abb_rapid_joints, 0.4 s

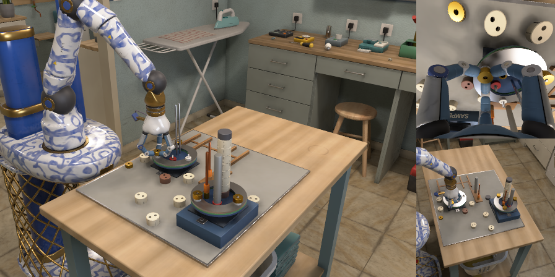R joints -18 14 2 125 -1 41 -43, 396 122 893, 0 0 -100, 44 90 0, 20, tips 0 -19 132, 16 8 132, -15 9 132. Torso joints 486. Base. Camera 1228 -717 1538, -53 72 -45, 80 60 1
MoveAbsJ [-17.8,14.2,2.4,124.7,-0.9,41.4,-43.1], vmax, fine, tool0;
g_MoveTo 19.8;
Set_thumb [0.0,-18.7,131.8];
Set_index [15.8,8.2,131.8];
Set_middle [-15.1,8.5,131.6];
Set_torso [486.2];
Set_base [0.0,0.0,0.0];

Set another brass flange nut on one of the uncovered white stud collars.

MoveAbsJ [-18.0,13.6,2.3,125.3,-1.3,41.0,-42.6], vmax, fine, tool0;
g_MoveTo 18.6;
Set_thumb [0.0,-19.7,131.9];
Set_index [16.7,8.2,131.8];
Set_middle [-16.1,8.4,131.7];
Set_base [0.0,-0.1,0.0];
